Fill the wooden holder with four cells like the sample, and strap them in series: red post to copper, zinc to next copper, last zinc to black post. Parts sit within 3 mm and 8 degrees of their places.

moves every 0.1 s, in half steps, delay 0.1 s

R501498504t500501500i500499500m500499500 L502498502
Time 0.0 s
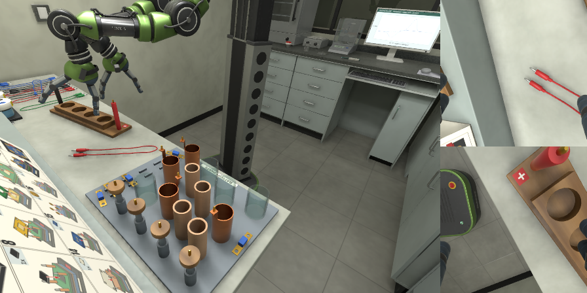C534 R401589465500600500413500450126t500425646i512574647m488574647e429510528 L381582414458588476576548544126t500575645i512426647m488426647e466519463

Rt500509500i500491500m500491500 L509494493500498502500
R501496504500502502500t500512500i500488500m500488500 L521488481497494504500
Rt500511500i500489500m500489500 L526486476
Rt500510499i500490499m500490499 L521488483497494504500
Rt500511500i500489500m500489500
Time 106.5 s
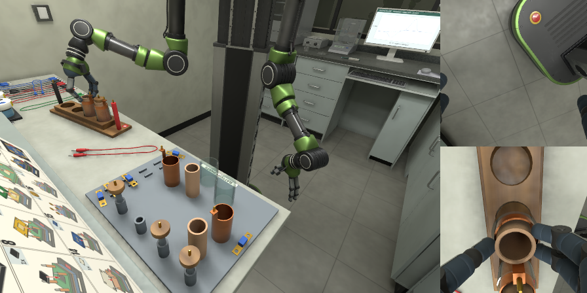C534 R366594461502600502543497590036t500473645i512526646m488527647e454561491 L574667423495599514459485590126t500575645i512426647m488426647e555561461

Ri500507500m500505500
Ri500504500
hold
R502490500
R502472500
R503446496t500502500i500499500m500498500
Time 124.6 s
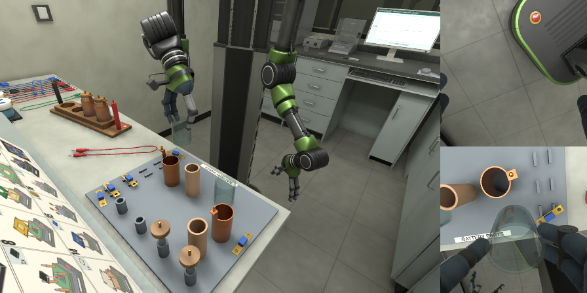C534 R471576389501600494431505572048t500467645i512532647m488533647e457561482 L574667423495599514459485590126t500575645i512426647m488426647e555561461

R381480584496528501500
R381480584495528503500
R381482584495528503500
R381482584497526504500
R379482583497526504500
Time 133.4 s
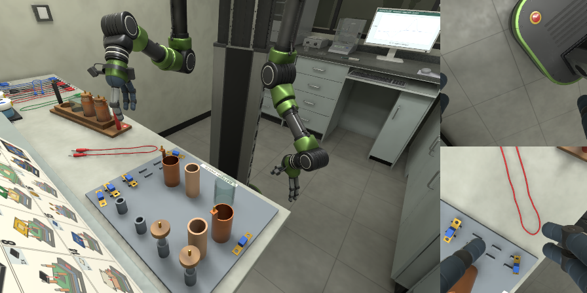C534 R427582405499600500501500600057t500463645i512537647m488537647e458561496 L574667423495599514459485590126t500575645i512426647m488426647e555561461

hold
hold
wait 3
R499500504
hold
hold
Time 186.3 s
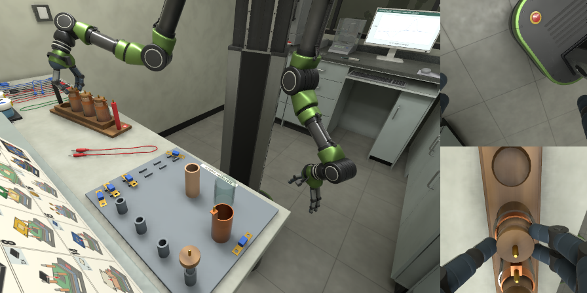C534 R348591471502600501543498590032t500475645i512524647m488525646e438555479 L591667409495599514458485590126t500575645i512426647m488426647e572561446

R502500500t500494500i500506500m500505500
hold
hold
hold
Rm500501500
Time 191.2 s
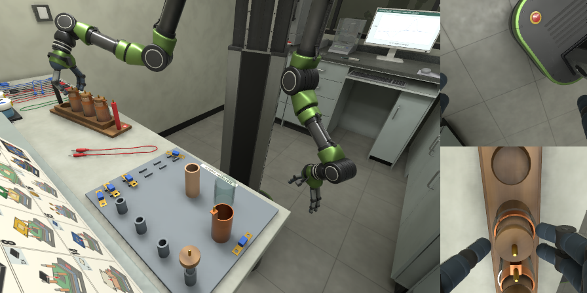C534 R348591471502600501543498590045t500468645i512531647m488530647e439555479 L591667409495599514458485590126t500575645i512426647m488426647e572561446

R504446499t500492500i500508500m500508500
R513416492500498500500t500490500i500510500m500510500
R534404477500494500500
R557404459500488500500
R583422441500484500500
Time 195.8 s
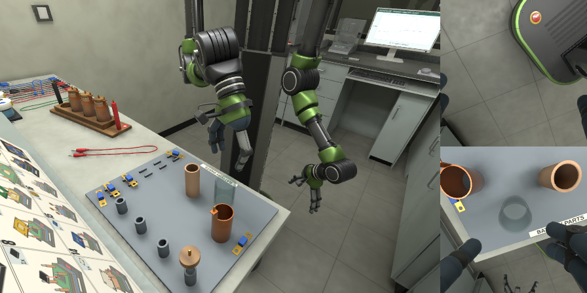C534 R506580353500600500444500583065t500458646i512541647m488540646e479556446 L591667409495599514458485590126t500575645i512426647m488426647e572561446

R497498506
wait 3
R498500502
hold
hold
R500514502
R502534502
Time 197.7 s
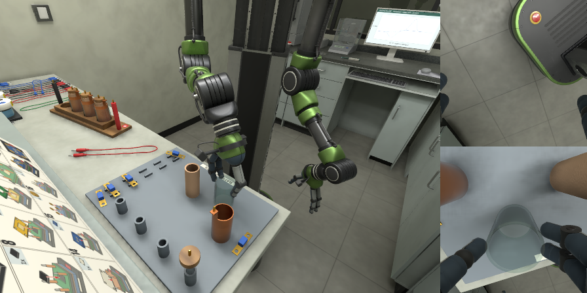C534 R506603353500600500444500583053t500465646i512534647m488534647e478558452 L591667409495599514458485590126t500575645i512426647m488426647e572561446

Rt500501500i500499500m500499500
Rt500506498i500496499m500495499
R497490504t500511497i500492498m500490498
R498474502t500514497i500489498m500489498
R498442502t500513497
R500408502t500513497i500489498m500489498
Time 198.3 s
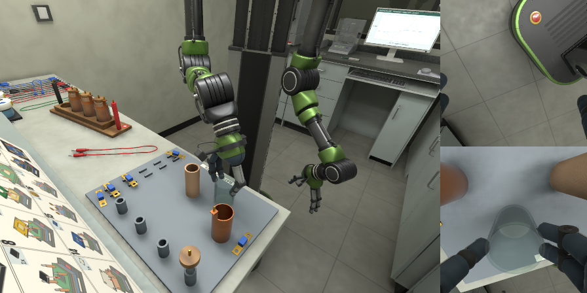C534 R506602353500600500444500583048t500467645i512532647m488533647e478558452 L591667409495599514458485590126t500575645i512426647m488426647e572561446

R492384509t500513497
R479374519500502500500
R456382535500506500500
R431398551500510500500
R407424570500512500500
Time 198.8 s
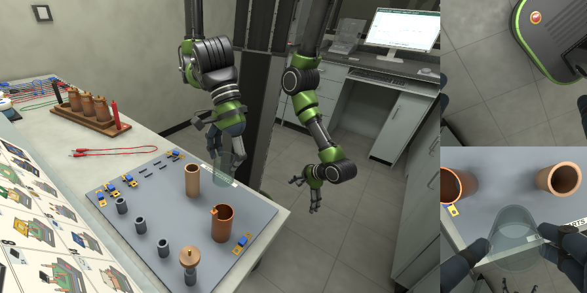C534 R503582355500600499444500583048t500468645i512532647m488533647e478557449 L591667409495599514458485590126t500575645i512426647m488426647e572561446

R391448581498514500500
R382468586498514500500
R380482590496516499500
R380490590496516499500
R380492592496516501500
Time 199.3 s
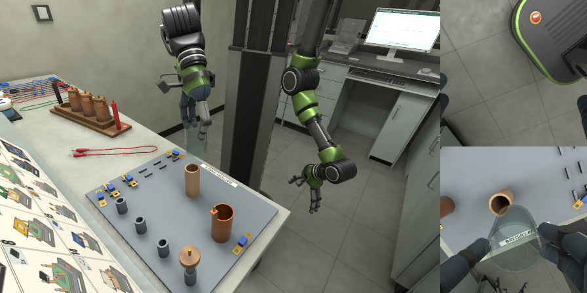C534 R483571369500600498452502588048t500468645i512532647m488533647e473560460 L591667409495599514458485590126t500575645i512426647m488426647e572561446

R380494592496514501500
R381492592495514503500
R382494590495516503500
R382494590495516505500
R380494590495516505500
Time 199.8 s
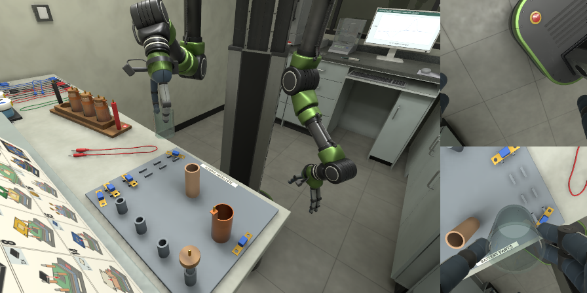C534 R457570389500600494463506593048t500468645i512532647m488533647e474561479 L591667409495599514458485590126t500575645i512426647m488426647e572561446

R380494590495516507500
R380492590495516507500
R382492590495516507500
R382492590497516508500
R380494590498516510500
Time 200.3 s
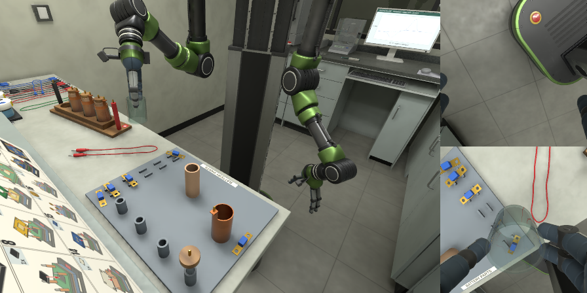C534 R436568404496599490472508596048t500468645i512532647m488533647e478561484 L591667409495599514458485590126t500575645i512426647m488426647e572561446

R380494590500516510500
R380494588500516510500
R380494588501516508500
R380494588503516509500
R378492589503516507500
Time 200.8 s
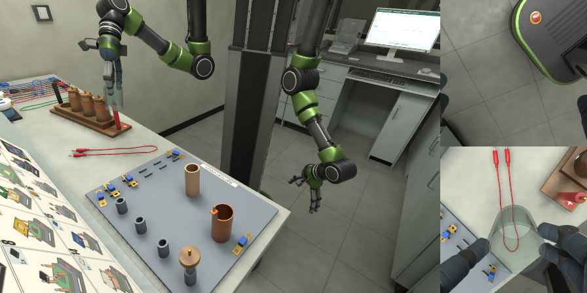C534 R412567422489599489482509598048t500468645i512532647m488533647e478561479 L591667409495599514458485590126t500575645i512426647m488426647e572561446

R378492589505516505500
R378492589506516503500
R380492590506516503500
R380492590506516501500
R380492588506516499500
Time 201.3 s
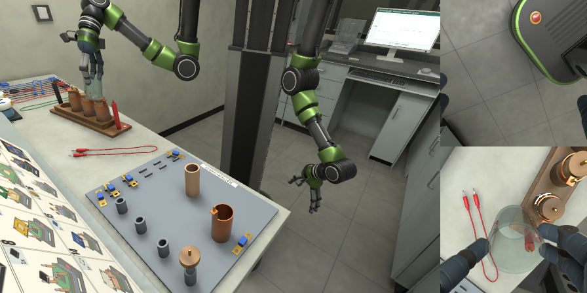C534 R386566441485599493493506600048t500468645i512532647m488533647e461560475 L591667409495599514458485590126t500575645i512426647m488426647e572561446

R380492588505516497500
R380490588505516497500
R380490588505516495500
R380490588505516493500
R382494588504516490500
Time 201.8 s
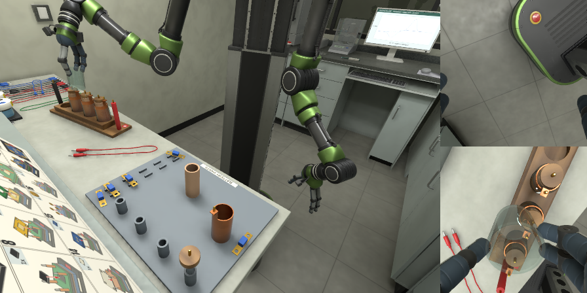C534 R364565456488599497503503600048t500468645i512532647m488533647e444557476 L591667409495599514458485590126t500575645i512426647m488426647e572561446

R382498588502516488500
R384510586502516488500
R389528583502514488500
R407556572502512490500
R430584555501510492500
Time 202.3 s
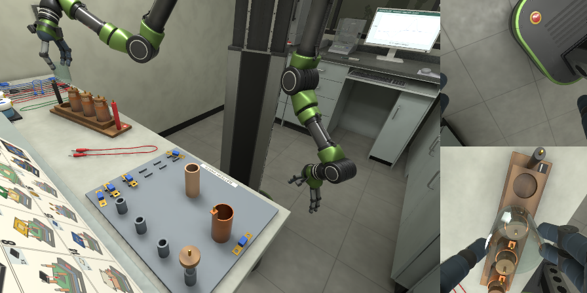C534 R340567474496600500514501599048t500468645i512532647m488533647e423547482 L590667409495599514458485590126t500575645i512426647m488426647e572561446

R456604535
R479612519
R495602507
R502580502
R504552501
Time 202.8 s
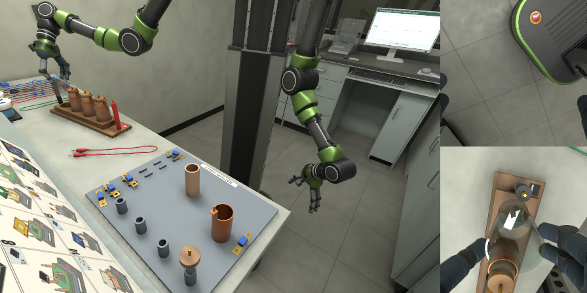C534 R330587481500600500518500598048t500468645i512532647m488533647e418543485 L590667409495599514458485590126t500575645i512426647m488426647e572561446

R502528500
R502510500500500500500
hold
hold
Rt500512498m500488498
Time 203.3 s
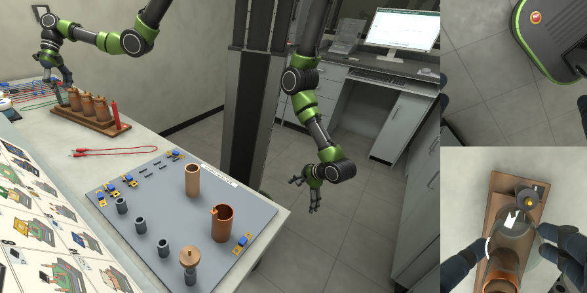C534 R330593481500600501518499598048t500468645i512532647m488533647e419544485 L590667409495599514458485590126t500575645i512426647m488426647e572561446

hold
hold
R504496501
R506496499
hold
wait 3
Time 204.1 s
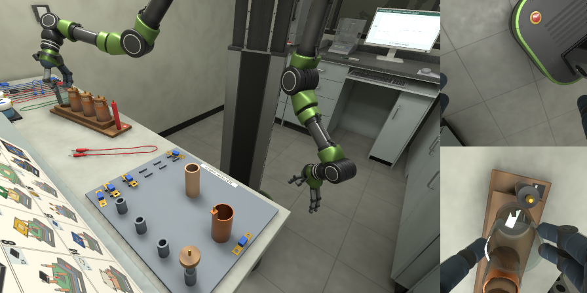C534 R331593481500600501518499598048t500467645i512532647m488532647e419544485 L590667409495599514458485590126t500575645i512426647m488426647e572561446

R502506500
R502516500502500500500
R502528500
R504534501
R504536501
R504534501
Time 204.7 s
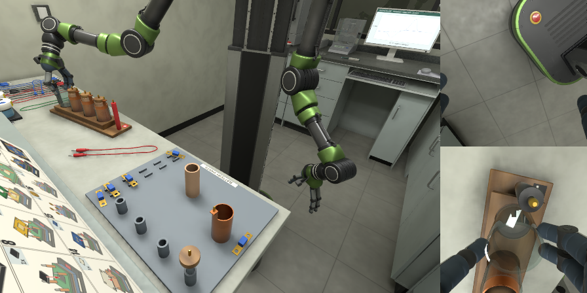C534 R331597481500600501518499598048t500467645i512532647m488532647e419544485 L590667409495599514458485590126t500575645i512426647m488426647e572561446

R502524500
hold
R502502500
hold
hold
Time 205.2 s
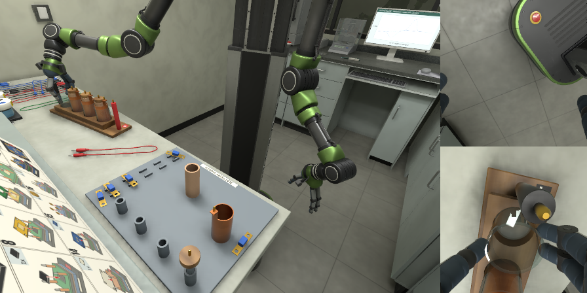C534 R331601481500600501518499598048t500467645i512532647m488532647e419544485 L590667409495599514458485590126t500575645i512426647m488426647e572561446

Rt500507499i500495499m500494499
R502500500t500501500i500499500m500499500
Rt500499500i500502500m500502500
Rt500497500i500503500m500503500
Rt500496500i500504500m500504500
Rt500493500i500507500m500507500
Rm500505500
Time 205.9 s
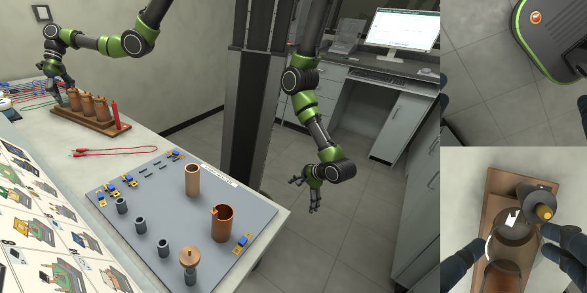C534 R331602481500600501518499598055t500464645i512536647m488536647e419544484 L591667409495599514458485590126t500575645i512426647m488426647e572561446

Ri500504500
hold
R504488501
R504472501
R507444497t500502500i500499500m500499500
R513416492500498502500t500506500i500496500m500496500
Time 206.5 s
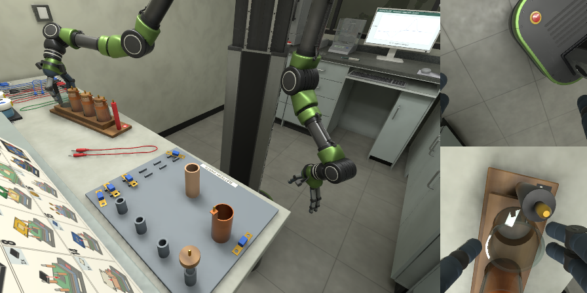C534 R331599481500600501518499598065t500459645i512540647m488540647e419544484 L590667409495599514458485590126t500575645i512426647m488426647e572561446

R532400477500494502500t500502500i500499500m500499500
R554402456499488504500t500506499i500494499m500494499
R577418436500482502500t500501500i500499500m500499500
R594442420500478502500t500500501i500499500m500499500
R606464412500476502500t500498500
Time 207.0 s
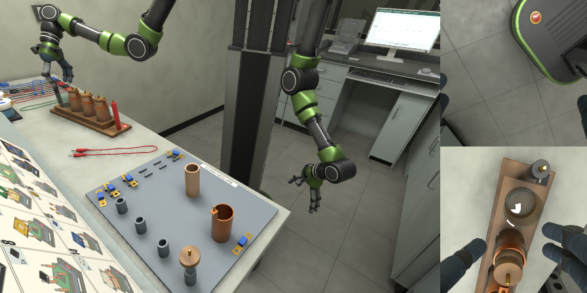C534 R337584475498600501513499599055t500464645i512536646m488536646e424548482 L590667409495599514458485590126t500575645i512426647m488426647e572561446

R613482407500476502500t500499500
R613490403498474500500
R613494403498474500500
R613496403498474500500
R613498405498474500500
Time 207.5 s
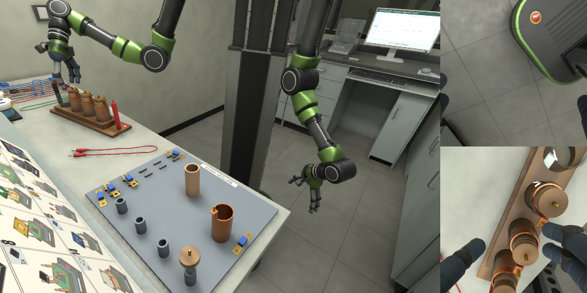C534 R358579456496600501497499600057t500463645i512537647m488537647e439555476 L591667409495599514458485590126t500575645i512426647m488426647e572561446

R615498405498474500500
R613498405498474500500
R613498405498474498500
R613498405498474498500
R613498405498474498500
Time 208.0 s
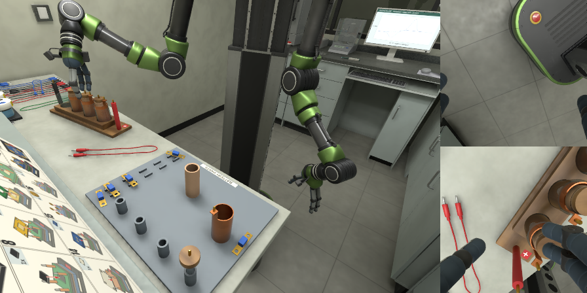C534 R382579435496600500477499597057t500463645i512537647m488537647e457560472 L591667409495599514458485590126t500575645i512426647m488426647e572561446

R613498405498474498500
R613500405498474498500
R611500405498476498500
R611498405498476498500
R611498407498476498500
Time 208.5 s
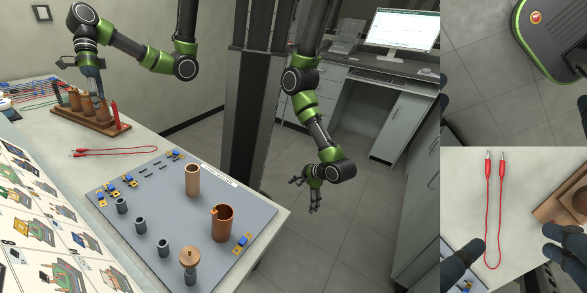C534 R402579417497600499462500592057t500463645i512537647m488537647e465561472 L591667409495599514458485590126t500575645i512426647m488426647e572561446

R611498405498474498500
R611498405498474498500
R611498405498474498500
R611498405498474498500
R611498405498474498500
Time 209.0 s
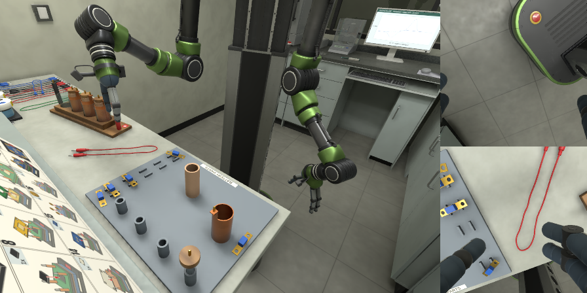C534 R426579396498600499445500584057t500463645i512537647m488537647e467561470 L591667409495599514458485590126t500575645i512426647m488426647e572561446

R611498405498474498500
R611498405498474498500
R611498403498474498500
R613498403500476498500
R611498403500476500500
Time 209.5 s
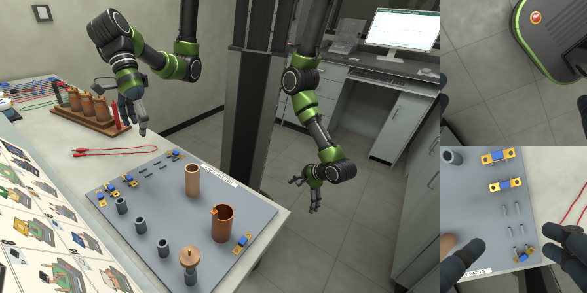C534 R446579379499600499432500574057t500463645i512537647m488537647e467560463 L591667409495599514458485590126t500575645i512426647m488426647e572561446

R611498405500476500500
R611498405498474498500
R611498405498474498500
R613498405500474498500
R611498405500474500500
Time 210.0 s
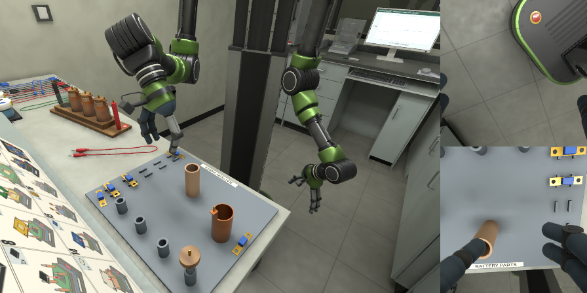C534 R468579359500600499421500561057t500463645i512537647m488537647e468557448 L591667409495599514458485590126t500575645i512426647m488426647e572561446

R611496405500474500500
R611496405498474500500
R611496407500474498500
R606502412500476498500
R594508420500478498500
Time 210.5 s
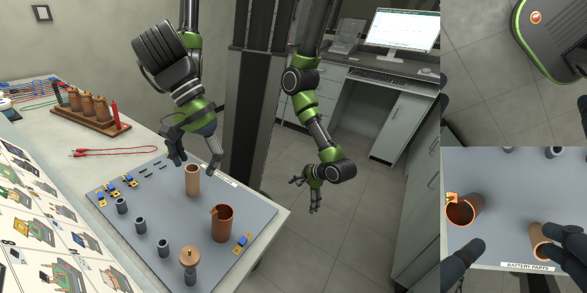C534 R490578339499600500411499546057t500463645i512537647m488537647e473549430 L591667409495599514458485590126t500575645i512426647m488426647e572561446

R575518437498484500500
R549528459498490500500
R526528480498494500500
hold
hold
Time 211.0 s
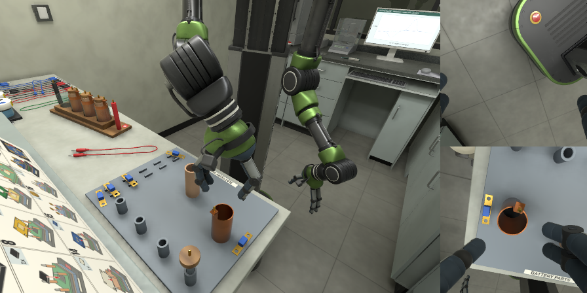C534 R504582327499600501407499536057t500463645i512537647m488537647e479541418 L591667409495599514458485590126t500575645i512426647m488426647e572561446

hold
hold
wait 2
R497500504
R495500505
hold
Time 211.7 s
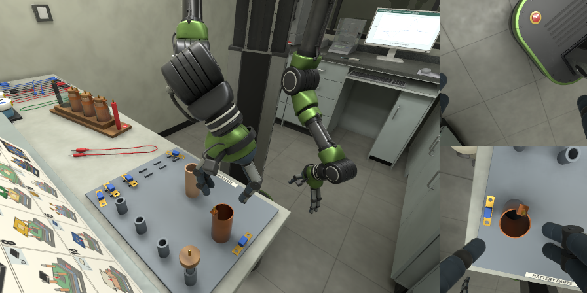C534 R504583327500600500406500535057t500463645i512537647m488537647e479541418 L591667409495599514458485590126t500575645i512426647m488426647e572561446

hold
hold
hold
R499510504
R501524504
R501546504
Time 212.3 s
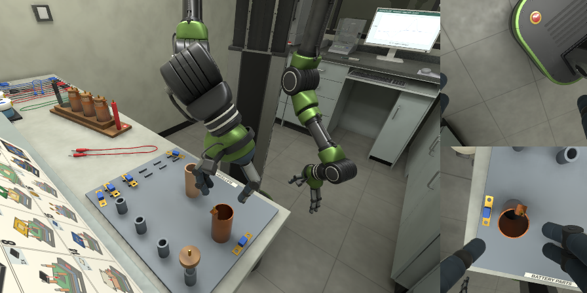C534 R504584327500600500406500535057t500463645i512537647m488537647e479541419 L591667409495599514458485590126t500575645i512426647m488426647e572561446

R502560502
R500566502
R500562502t500504500i500496500m500496500
R499550504t500505500i500495500m500495500
R499536504t500505500i500495500m500495500
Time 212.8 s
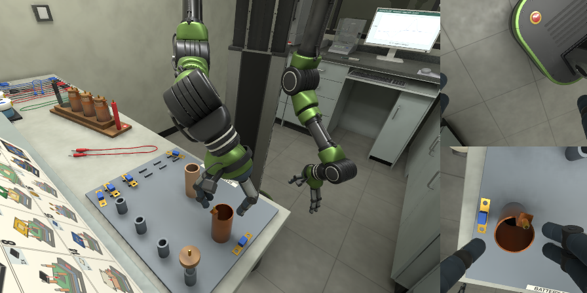C534 R504595327500600500406500535056t500463645i512536647m488536647e479542419 L591667409495599514458485590126t500575645i512426647m488426647e572561446

R499522504t500505500i500495500m500495500
Rt500505500i500495500m500495500
R500502502t500505500i500495500m500495500
Rt500499500i500495500m500495500
Rt500503499i500498499m500497499
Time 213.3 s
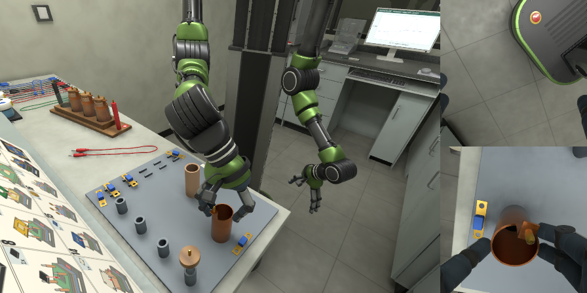C534 R504600327500600500406500535043t500470646i512529647m488530647e479542420 L591667409495599514458485590126t500575645i512426647m488426647e572561446

Rt500508498i500494499m500494499
R500488502t500515497i500492498m500492498
R500470502t500514497i500491498m500491498
R492444509496498499500t500514496i500490497m500489497
R478418521492494499500
R455408541486486498500
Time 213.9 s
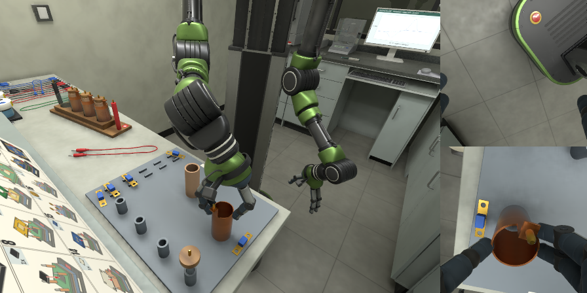C534 R504595327500600499406500535041t500471645i512528647m488529647e478543421 L591667409495599514458485590126t500575645i512426647m488426647e572561446

R428414565478480498500
R407436586472472499500
R394458600467470503500
R389474605466466507500
R387484607464466510500
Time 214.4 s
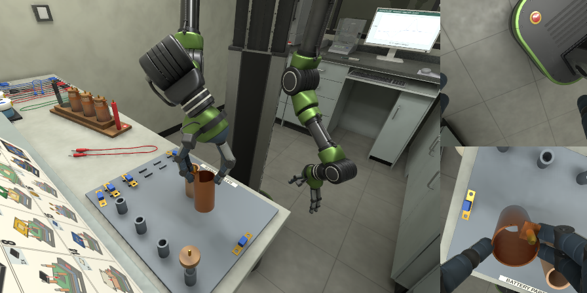C534 R491582339502599485402505522040t500471645i512528646m488529647e473551434 L591667409495599514458485590126t500575645i512426647m488426647e572561446

R387488607465468515500
R387490607465468518500
R387490607466470525500
R387490607467470529500
R387492607468472535500
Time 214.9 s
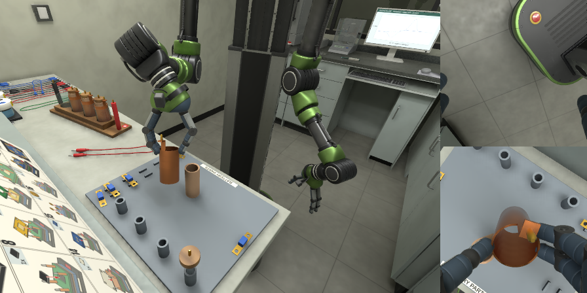C534 R466579361497591459400496497040t500472645i512528646m488529646e469560463 L591667409495599514458485590126t500575645i512426647m488426647e572561446

R389492605469474540500
R389492605472476546500
R389492605475478551500
R389490605481482556500
R392490604488484559500
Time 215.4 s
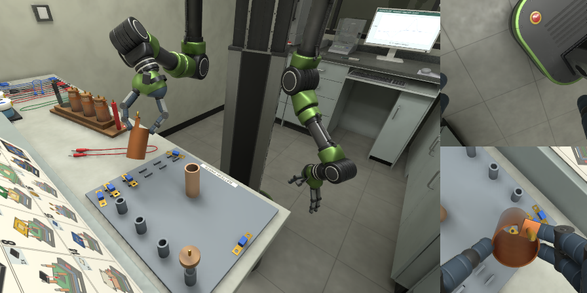C534 R446577379484579441406470485040t500472645i512528646m488529646e474561480 L591667409495599514458485590126t500575645i512426647m488426647e572561446

R390490603496486560500
R390492601506488562500
R390492601514492561500
R390492601522494560500
R388490601529494557500
